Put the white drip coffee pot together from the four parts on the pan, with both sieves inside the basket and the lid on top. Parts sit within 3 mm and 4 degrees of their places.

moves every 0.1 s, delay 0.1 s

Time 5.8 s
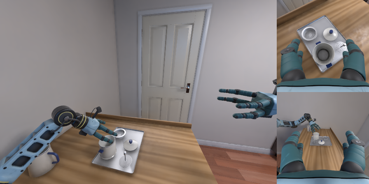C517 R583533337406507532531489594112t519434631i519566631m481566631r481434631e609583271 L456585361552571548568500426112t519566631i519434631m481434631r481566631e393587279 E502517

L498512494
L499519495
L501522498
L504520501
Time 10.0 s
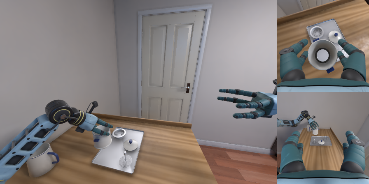C517 R583533337406507532531489594112t519434631i519566631m481566631r481434631e609583271 L452577360540571558582500443075t519546631i519455631m481452631r481548631e392584279 E502517

L478485496500488500500
L471481495500482500500e493492496
L472483495500479500500e495494497
L474486495500477500500
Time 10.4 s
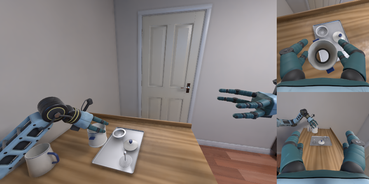C517 R583533337406507532531489594112t519434631i519566631m481566631r481434631e609583271 L445573359531571563590500456075t519546631i519455631m481452631r481548631e390582278 E502517

L475487496500477500500
L475487495500477500500
L474488495500477500500
L474488495500477501500
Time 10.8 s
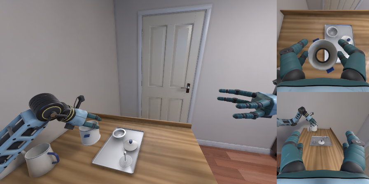C517 R583533337406507532531489594112t519434631i519566631m481566631r481434631e609583271 L436569358513571569598499482075t519546631i519455631m481452631r481548631e388580277 E502517

L474489495500477501500
L474490495500477500500
L474490495500477500500
L474491495500477500500e498486502
